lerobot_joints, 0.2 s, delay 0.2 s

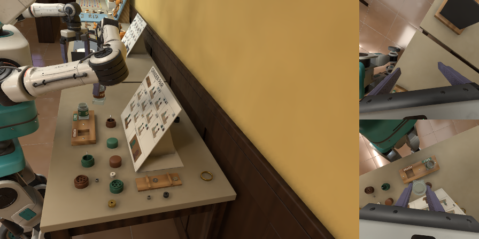R joints 114 42 -94 110 -59 89 -59, 367 -120 212, -12 16 -98, 79 62 0, 45. L joints 112 62 -97 108 -76 98 -21, 420 300 183, 0 0 -100, 93 37 0, 128. Torso joints 361. Base. Camera -10 -1070 693, 56 65 -51, 79 -60 11
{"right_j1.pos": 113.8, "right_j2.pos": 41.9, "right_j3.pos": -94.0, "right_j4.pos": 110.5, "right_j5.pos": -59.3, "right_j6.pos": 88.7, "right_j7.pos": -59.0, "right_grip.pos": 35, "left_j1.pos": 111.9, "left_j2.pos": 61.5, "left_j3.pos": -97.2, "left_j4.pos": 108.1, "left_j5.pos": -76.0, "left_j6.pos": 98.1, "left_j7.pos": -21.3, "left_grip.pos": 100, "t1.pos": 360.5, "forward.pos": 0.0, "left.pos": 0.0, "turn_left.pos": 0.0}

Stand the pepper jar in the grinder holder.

{"right_j1.pos": 105.2, "right_j2.pos": 44.1, "right_j3.pos": -97.9, "right_j4.pos": 125.3, "right_j5.pos": -69.0, "right_j6.pos": 80.5, "right_j7.pos": -63.8, "right_grip.pos": 30, "left_j1.pos": 111.9, "left_j2.pos": 61.5, "left_j3.pos": -97.2, "left_j4.pos": 108.2, "left_j5.pos": -76.1, "left_j6.pos": 98.1, "left_j7.pos": -21.2, "left_grip.pos": 100, "t1.pos": 360.7, "forward.pos": 0.0, "left.pos": 0.0, "turn_left.pos": 0.0}
